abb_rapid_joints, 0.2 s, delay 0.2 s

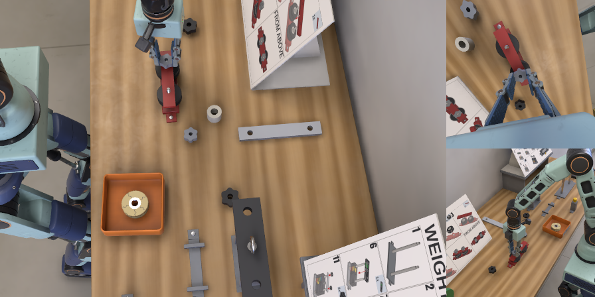R joints -22 16 0 127 0 37 122, 375 142 71, 0 1 -100, -98 18 0, 29. Torso joints 375. Base. Camera 426 -569 1183, 5 39 -92, 100 -10 1
MoveAbsJ [-21.8,15.6,0.4,126.6,0.2,37.5,122.4], vmax, fine, tool0;
g_MoveTo 28.7;
Set_torso [374.8];
Set_base [0.0,0.0,0.0];

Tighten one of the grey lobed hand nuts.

MoveAbsJ [-16.0,15.8,6.9,126.7,-3.2,37.5,107.3], vmax, fine, tool0;
g_MoveTo 41.9;
Set_base [0.0,0.1,0.0];
